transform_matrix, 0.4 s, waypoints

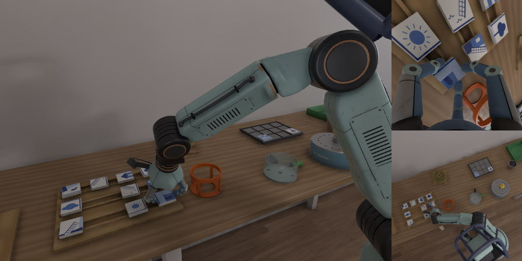R 516 175 820, 43 -21 -88, 1 -97 23, 43, tips 0 -34 147, 16 9 142, -28 22 146. Base. Camera 54 561 1260, 60 -70 -39, -77 -64 -2
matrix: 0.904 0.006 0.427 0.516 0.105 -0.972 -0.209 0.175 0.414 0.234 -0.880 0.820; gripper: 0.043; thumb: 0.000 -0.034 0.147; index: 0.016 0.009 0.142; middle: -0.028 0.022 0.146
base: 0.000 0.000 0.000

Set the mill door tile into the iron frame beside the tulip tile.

matrix: 0.904 0.006 0.427 0.515 0.105 -0.972 -0.209 0.157 0.414 0.234 -0.880 0.875; gripper: 0.028; thumb: 0.000 -0.022 0.143; middle: -0.019 0.004 0.141
